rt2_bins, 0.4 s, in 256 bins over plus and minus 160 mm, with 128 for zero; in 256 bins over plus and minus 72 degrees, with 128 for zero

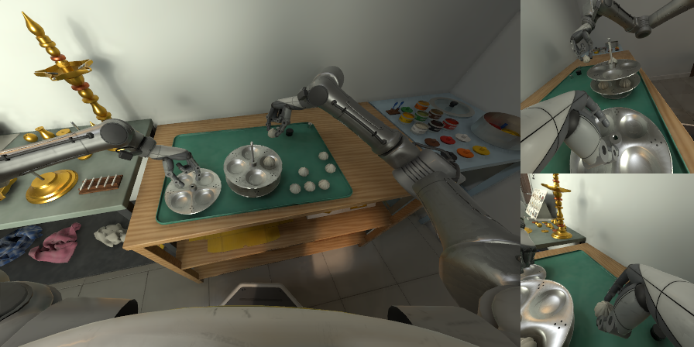R 667 -35 134, -25 31 -92, 77 64 0, 15, tips 15 29 134, 17 73 135, 7 48 70, -11 45 62. L 487 255 56, -34 -23 -91, -55 84 -1, 22, tips 14 -24 134, 16 -78 135, 7 -47 80, -11 -44 71. Camera 132 3 535, 63 1 -77, 2 -100 0

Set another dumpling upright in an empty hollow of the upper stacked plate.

0 79 174 132 127 128 138 255 128 128 128 128 128 128 128 128 128 128 128 128 128 128 128 128 128 128 199 128 128 128 128 128 128 128 128 128 128 128 128
